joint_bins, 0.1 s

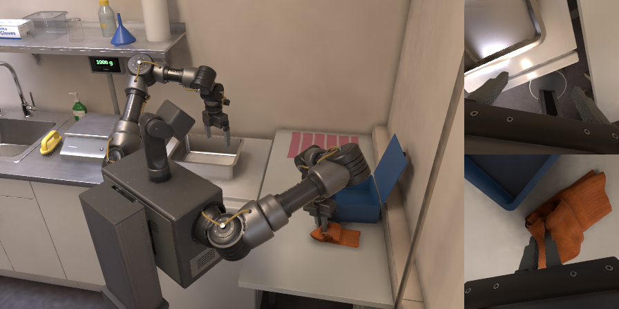R joints 113 26 -127 107 -71 9 -17, 513 -280 24, 2 -21 -98, 6 -98 21, 12. L joints 134 30 -119 107 -71 36 -20, 495 227 213, 0 -7 -100, -7 -100 7, 110. Torso joints 703. Base. Camera -477 -833 1055, 59 60 -54, 69 -72 -4

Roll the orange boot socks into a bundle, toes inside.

128 128 128 128 128 128 128 0 128 128 128 128 128 128 128 255 128 128 128 128
